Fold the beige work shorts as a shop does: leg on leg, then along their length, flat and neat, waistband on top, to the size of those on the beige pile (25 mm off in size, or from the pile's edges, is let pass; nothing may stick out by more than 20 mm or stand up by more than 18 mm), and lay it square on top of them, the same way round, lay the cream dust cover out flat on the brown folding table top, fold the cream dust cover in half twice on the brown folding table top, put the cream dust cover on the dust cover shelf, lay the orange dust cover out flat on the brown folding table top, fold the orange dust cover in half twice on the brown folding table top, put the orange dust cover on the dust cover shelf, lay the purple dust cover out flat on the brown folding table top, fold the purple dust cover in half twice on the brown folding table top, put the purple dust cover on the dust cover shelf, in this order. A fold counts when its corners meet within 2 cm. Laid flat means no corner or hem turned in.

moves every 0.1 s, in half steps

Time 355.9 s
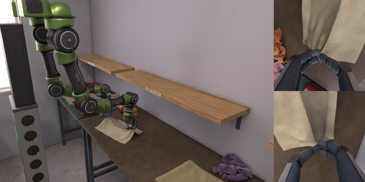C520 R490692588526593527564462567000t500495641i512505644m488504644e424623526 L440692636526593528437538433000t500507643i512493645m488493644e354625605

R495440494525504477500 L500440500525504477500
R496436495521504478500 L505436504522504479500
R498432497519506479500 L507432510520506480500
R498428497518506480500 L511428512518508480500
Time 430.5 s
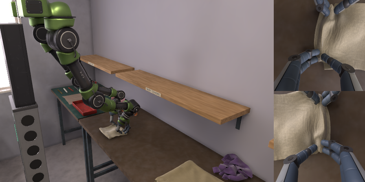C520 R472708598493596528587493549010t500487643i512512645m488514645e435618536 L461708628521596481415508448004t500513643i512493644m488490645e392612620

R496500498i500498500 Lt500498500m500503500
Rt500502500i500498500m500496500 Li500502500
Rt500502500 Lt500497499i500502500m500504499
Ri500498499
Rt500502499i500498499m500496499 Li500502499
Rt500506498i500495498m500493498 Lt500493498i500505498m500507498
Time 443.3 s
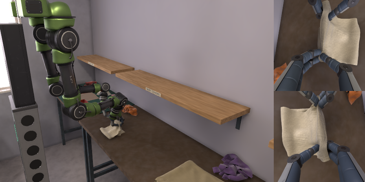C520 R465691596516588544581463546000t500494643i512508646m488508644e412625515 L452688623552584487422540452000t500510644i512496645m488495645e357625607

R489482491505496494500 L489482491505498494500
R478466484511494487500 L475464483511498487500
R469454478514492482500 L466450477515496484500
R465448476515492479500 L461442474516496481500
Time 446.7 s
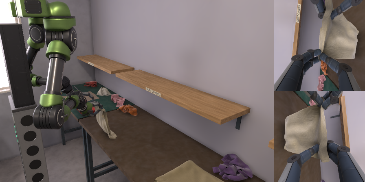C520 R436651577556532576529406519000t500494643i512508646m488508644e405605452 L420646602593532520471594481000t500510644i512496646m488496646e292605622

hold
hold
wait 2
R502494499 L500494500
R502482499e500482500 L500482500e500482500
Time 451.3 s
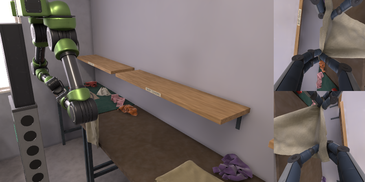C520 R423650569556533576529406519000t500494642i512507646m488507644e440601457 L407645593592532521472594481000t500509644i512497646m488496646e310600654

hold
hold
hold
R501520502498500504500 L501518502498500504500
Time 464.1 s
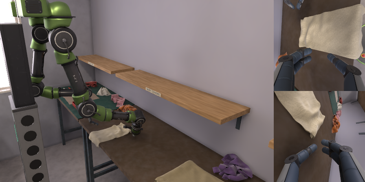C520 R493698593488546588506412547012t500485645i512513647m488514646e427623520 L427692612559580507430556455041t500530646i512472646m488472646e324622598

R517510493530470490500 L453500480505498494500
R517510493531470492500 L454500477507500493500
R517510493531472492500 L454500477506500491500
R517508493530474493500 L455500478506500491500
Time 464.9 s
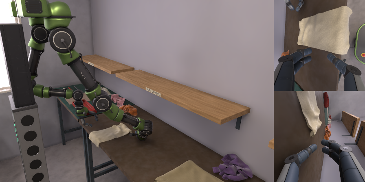C520 R497700591469526591492403524012t500485645i512513647m488514646e448615523 L417692608564576511434562457041t500530646i512472646m488472646e310617598

hold
hold
B499500500
B490499500
B475498500
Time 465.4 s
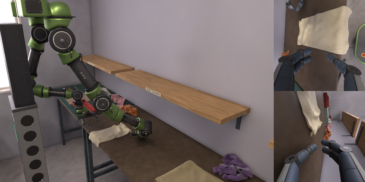C520 R496700591469526591492403525012t500485645i512513647m488514646e447615523 L416692607564576511434561457041t500530646i512472646m488472646e309617597

B462497500
B457497500
B463497501
B477498501
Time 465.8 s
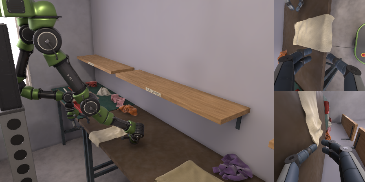C520 R481699580469526591491403524012t500485645i512513647m488514646e433616512 L401691596564576511435562457041t500530646i512472646m488472646e295617587

hold
R515510511498500501500
R513508511
hold
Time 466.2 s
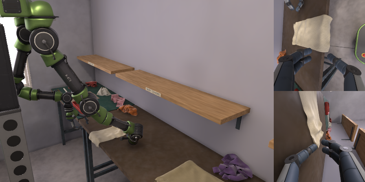C520 R482701580469526591492403525012t500485645i512513647m488514646e433615512 L403692596564576511434561457041t500530646i512472646m488472646e295617586

hold
hold
hold
hold
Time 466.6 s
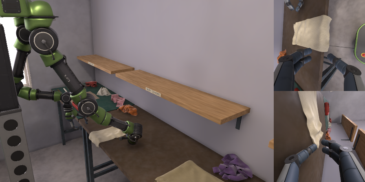C520 R481699579469526591491403524012t500485645i512513647m488514646e432616511 L401692595564576511434562457041t500530646i512472646m488472646e294617586

hold
hold
hold
hold
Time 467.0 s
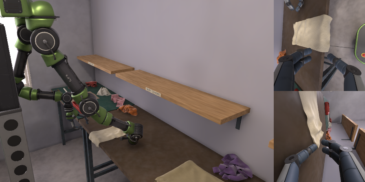C520 R482700580469526591492403525012t500485645i512513647m488514646e432616512 L402692596564576511434562457041t500530646i512472646m488472646e294617586

L496498498
R494496499500502500500t500496500i500505500m500504500 Lt500502500i500498500m500498500
R479492495497510502500t500487500i500513500m500513500 L499498498502500496500
R457484489492520503500t500484500i500516500m500516500 L495498496505502489500i500498500
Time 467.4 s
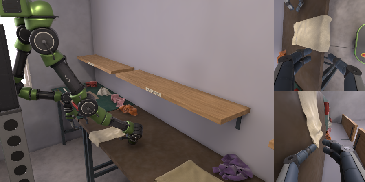C520 R481700580470526592492403525020t500481646i512518647m488518646e430617511 L401692596564576511434562457043t500531646i512471647m488471646e294617586

R435476483488528504500 L493498493507502485500
R420468479486534505500 L489496491509504481500
R412462477486538505500 L489496491509504481500
R409462477487542507500 L490496493509504479500
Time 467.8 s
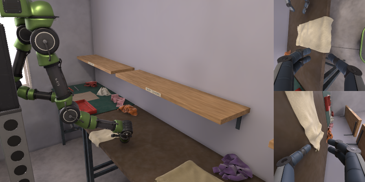C520 R471696577484533593499406533045t500469646i512530647m488530647e406624504 L401691595571569513439569461045t500532646i512470647m488470646e289615587

R411462476487542507500 L491496491509504479500
R412462477486542508500 L491496491509502479500
R408468475489542505500 L490498490510502480500
R402480470495544506500 L490498490510504480500
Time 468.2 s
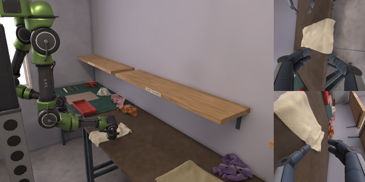C520 R457691573504540591511409539045t500468646i512530647m488530647e383625494 L400691594578560515447577465045t500532646i512470647m488470646e285613590

R397492466501544504500 L490500490510504480500
R394500463505546504500 L492500489510504480500
R393504464505546504500 L492500489510504480500
R393504464505546504500 L492502489509504481500
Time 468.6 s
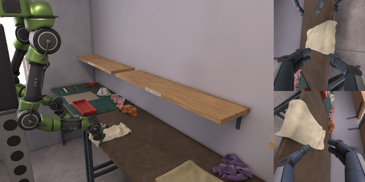C520 R441690568526540588522409535045t500468646i512530647m488530647e366619480 L398690592584551517455584471045t500532646i512470647m488470646e282611596

R401504466507542503500 L495502489508504484500
R416502469507534503500 L497500490507502485500
R431500473506526501500 L497500490505502489500
R439500477504522502500 L499502491506500491500
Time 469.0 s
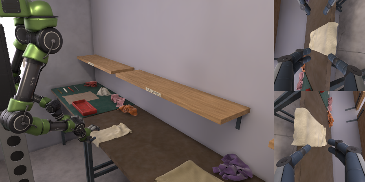C520 R427691563543539582530409528045t500468646i512530647m488530647e366613460 L398690590589543517462589475045t500532646i512470647m488470646e281610603

R442500481501520502500 L500502493505500494500
R440500482501520502500 L500500493505500494500
R452498485503518500500 L498500494504500495500
R469498491 L499500496
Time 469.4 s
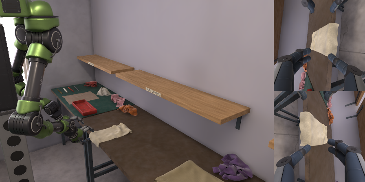C520 R418691560551539577533409525045t500468646i512530647m488530647e385610448 L397690589590539518465591477045t500532646i512470647m488470646e283610608

hold
hold
hold
hold
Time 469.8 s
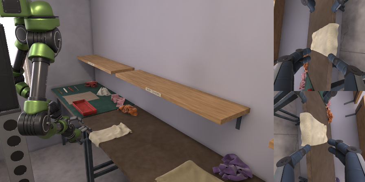C520 R417691560553538576534409522045t500468646i512530647m488530647e392610447 L397691589590539519466591478045t500532646i512470647m488470646e284610610

hold
hold
hold
R503500500 L501500502
hold
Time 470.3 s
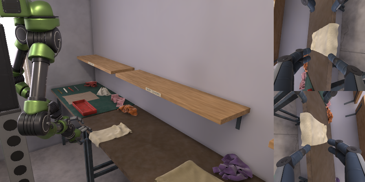C520 R417691560553538576534409522045t500468646i512530647m488530647e392610447 L398691589590539519466591478045t500532646i512470647m488470646e283610609

L501500502
hold
hold
hold
R500506500 L502504499
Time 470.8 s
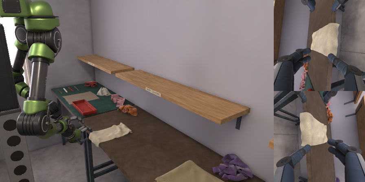C520 R417691560553538576534409522045t500468646i512530647m488530647e391610447 L398691589590539519466591478045t500532646i512470647m488470646e283610609

R500518500e498518501 L500518500e502518503
R500536500e498536501 L500536500e501536502
R501552502e498552501 L500554500e501552502
R501564502e500560503 L500564500e504560499
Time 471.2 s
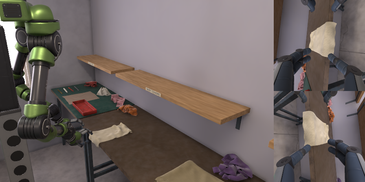C520 R417697560553538576534409523045t500468646i512530647m488530647e391614447 L398696589590539519466591478045t500532646i512470647m488470646e284614609

R500566500e500560503 L500566500e504560499
R500564500e500558503 L500562500e503560500
R500558500e500556500 L500558500e501558502
R500548500e499554496 L500548500e497554502
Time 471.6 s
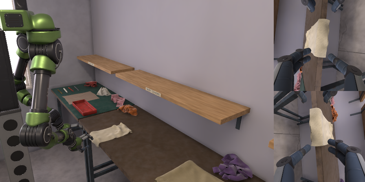C520 R417707560553538576534409522045t500468646i512530647m488530647e391623448 L398706589590538519466591478045t500532646i512470647m488470646e284623609

Re501540494 Le494540502
L500514500
hold
R500502500
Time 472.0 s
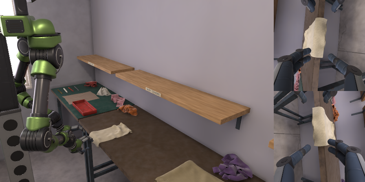C520 R417709560553538576534409522045t500468646i512530647m488530647e391628447 L398709589590539519466591478045t500532646i512470647m488470646e283628609

hold
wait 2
R502506503504500495500t500497500i500503500m500503500 L504506502504500495500t500503500i500497500m500497500
R504510509507500493500t500490500i500510500m500510500 L508510504507500490500t500509500i500490500m500490500
R507514513509500489500t500491500m500509500 L512512506509500486500
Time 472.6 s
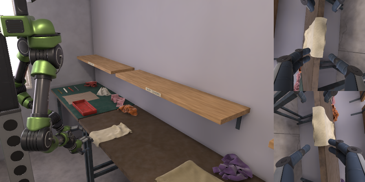C520 R417710560554536576532408521052t500465646i512533647m488533647e392629448 L398710590591536519468592479051t500535646i512467647m488467647e284629609

R506514515511500487500 L514514505509500486500
R506514515509500486500 L515514504508500484500
R507514513509502486500 L514514505509500486500
R508514514509502486500 L514514505511500485500
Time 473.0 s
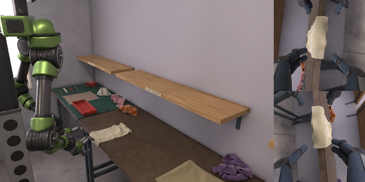C520 R419712563556528578525405516064t500459645i512540647m488539646e395631451 L400712590594528521475596484063t500540646i512460646m488460646e288630611

R508516514509500486500 L514514505511500485500
R506516515509500486500 L514514505510500483500
R506514515509500486500 L515514507509500486500
R512510516507500490500 L520510510506500488500
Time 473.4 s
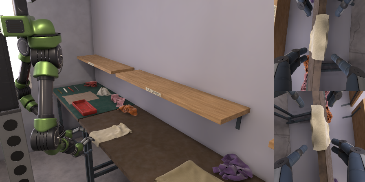C520 R420714565558519579518402511064t500459645i512540647m488539646e397633455 L403714591596518522484598489063t500540646i512460646m488460646e292632611

R521504519505500494500 L525506514
R527500520504500495500 L528502519502500496500
R530500520 L532498521
R531500522502500496500 L532498521503500498500
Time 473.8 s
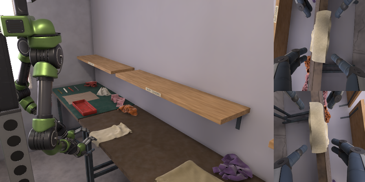C520 R424715568559515579514401509064t500459645i512540647m488539646e392635458 L407714594596515522487599491063t500540646i512460646m488460646e292634604

R534500523 L532498521
R532500521 L532498521502500496500
R531498519500500497500 L531498522
R518494511 L518496514
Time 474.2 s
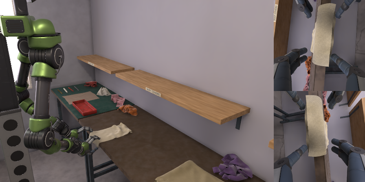C520 R429715572559514580513401508064t500459645i512540647m488539646e386636462 L412714597597513523488599492063t500540646i512460646m488460646e294635597

R507492503 L504492505
R494490495 L493490497
R489490491 L488488494
R486488491 L487490492
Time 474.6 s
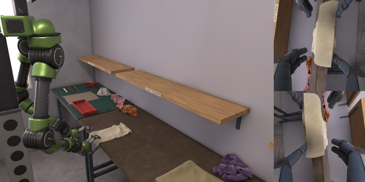C520 R429713572559514580512401508064t500459645i512540647m488539646e386636461 L412713598597513523489599492063t500540646i512460646m488460646e293635597

R487488492 L486488491
R486486491 L486488491
R487488489 L484486492
R491490491
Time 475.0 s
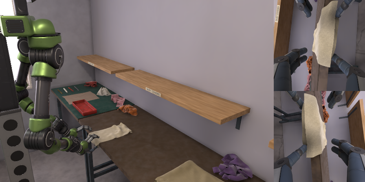C520 R427711570559514580512401508064t500459645i512540647m488539646e388635458 L410711596597513523489599492063t500540646i512460646m488460646e291634600

L492494496
hold
hold
hold
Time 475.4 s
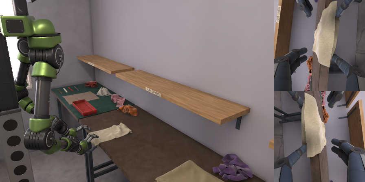C520 R426711570559514580512401508064t500459645i512540647m488539646e389634458 L409710596597513523489599492063t500540646i512460646m488460646e291634601

hold
R498508497503500498500t500492500i500508500m500509500 Lt500495500i500505500m500505500
R494514495505498496500t500487500i500513500m500514500 L500498500
R491522491505496494500m500512500 Lt500495500i500505500m500505500
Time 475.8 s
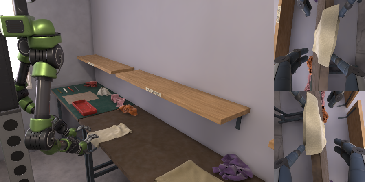C520 R426712569559512580511401506082t500450646i512549647m488549647e389634458 L409710596597513523489599492056t500537646i512464647m488464647e290634601

R491524491505496494500 Lt500495500i500505500m500505500
R493526490504496492500 L502498499t500495500i500505500m500505500
R493526490505496494500 L502496499t500494500i500505500m500505500
R493524490505496494500 Lt500494500i500505500m500505500
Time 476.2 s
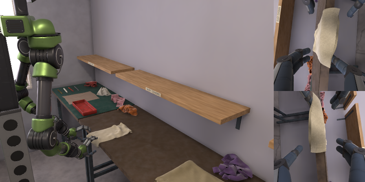C520 R425716568558507581507400504089t500446646i512553647m488553647e391635460 L409710596597513523489599492044t500531646i512469647m488469647e290634601

R493524490505496494500 L500496500t500494500i500505500m500505500
R494524492504496492500 Lt500494500i500505500m500505500
R494526492504496492500 L497496500t500494500i500505500m500505500
R495526494504496492500 Lt500494500i500505500m500505500
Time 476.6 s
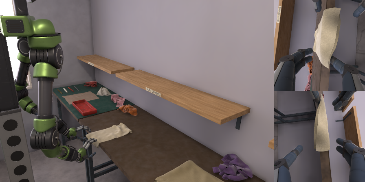C520 R424720566556503583503400501089t500446646i512553647m488553647e392636462 L409709596597513523489599492031t500523646i512475647m488475647e290633601

R496526491504496492500 L499496498t500494500i500505500m500505500
R497524492506496491500 Lt500494500i500505500m500505500
R496522491 L499496498t500494500i500505500m500505500
R495516494504498495500 Lt500494500i500505500m500505500
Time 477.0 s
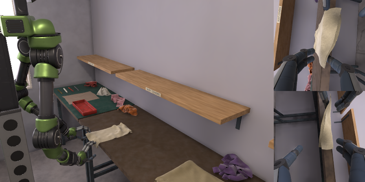C520 R423723565554498584498400499090t500446646i512553647m488553647e393638466 L409709595597513523489599492018t500516646i512481647m488481647e290633602

Lt500494500i500505500m500505500
R499504498 Lt500494500i500505500m500505500
L500500500t500494500i500505500m500505500
Lt500494500i500505500m500505500
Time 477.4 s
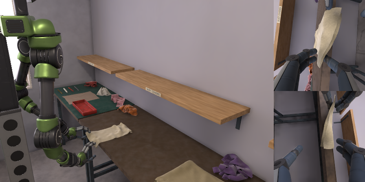C520 R423724565554497584497400498090t500446646i512553647m488553647e394638467 L409709595597513523489599492005t500509646i512486647m488486647e290633602

Lt500494499i500505500m500505500
Lt500494499i500505500m500505500
Lt500495500i500505500m500505500
Li500506500m500506500
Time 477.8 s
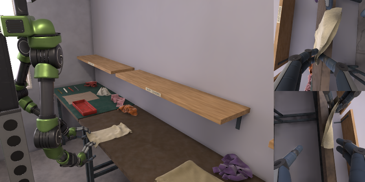C520 R423724565554497584497400498090t500446646i512553647m488553647e394638467 L409709595597513523489599492000t500505647i512490648m488490648e290633602

Lt500498499i500507499m500507499
Rt500502500i500499500m500498500 Li500508499m500508499
R501490504496504505500t500505500i500495500m500495500 Li500508499m500508499
R501478509492506513500 Lt500494497i500504498m500504498
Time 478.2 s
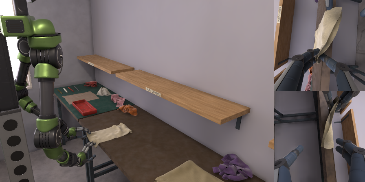C520 R423724565555499583499400499084t500449646i512550647m488550647e394638467 L409709595597513523489599492000t500508647i512494648m488494648e290633602

R502466516487510519500t500505500i500495500m500495500 Lt500487495i500507496m500507496
R501460519483512525500t500502500i500499500m500499500 Lt500482492i500510494m500511494
R505466521486508522500t500506500i500496500m500495500 Lt500482491i500513494m500513494
R511478522t500501500i500499500m500499500
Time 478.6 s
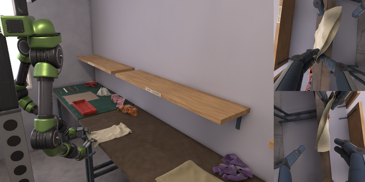C520 R424718568559512580510401507075t500454646i512546647m488546647e393636461 L409709595597513523489599492000t500506647i512493648m488493648e290633602

R518488521t500506500i500495500m500495500
R524492522t500499500i500499500m500499500
R528494522m500501500
R528492519i500501500m500501500
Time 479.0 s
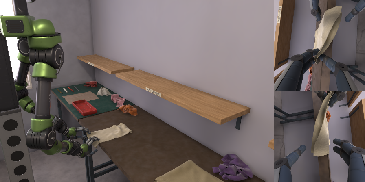C520 R427717571559513580512401507073t500455646i512545647m488545647e388636463 L409709595597513523489599492000t500506647i512493648m488493648e290633602

R528490519m500501500
R528486519
R523482515
R514480509
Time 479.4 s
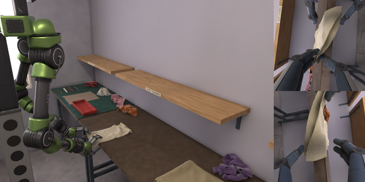C520 R432715574559513580512401507074t500454646i512545647m488545647e384637465 L409709595597513523489599492000t500506647i512493648m488493648e290633602

R505478504
R502478499
R495480496
R490486493
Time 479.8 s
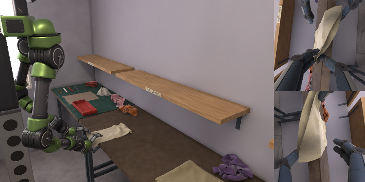C520 R432712574559513580512401507074t500454646i512545647m488545647e383636464 L409709595597513523489599492000t500506647i512493648m488493648e290633602

R485492489
R482494486
R483494487
R486490491
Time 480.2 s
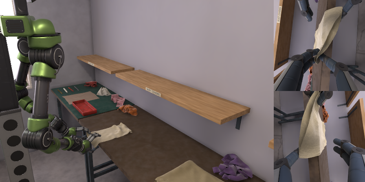C520 R429711572559513580512401507074t500454646i512545647m488545647e385635461 L409709595597513523489599492000t500506647i512493648m488493648e290633602

R487488492
R487486492
R490484493
R491482494
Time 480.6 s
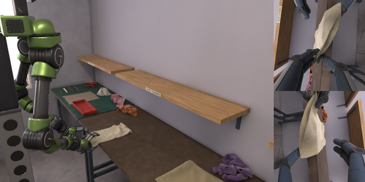C520 R427709571559513580512401507074t500454646i512545647m488545647e387634458 L409709595597513523489599492000t500506647i512493648m488493648e290633602

R492486496
hold
hold
R500498500
